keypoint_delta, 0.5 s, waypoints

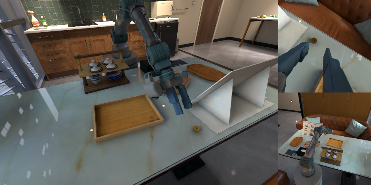R 152 356 381, 31 77 -56, -80 -11 -59, 45. Base. Camera 1187, -2 56 83, 100 3 0

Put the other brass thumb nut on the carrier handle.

R555534460520485500517485489 B500500500
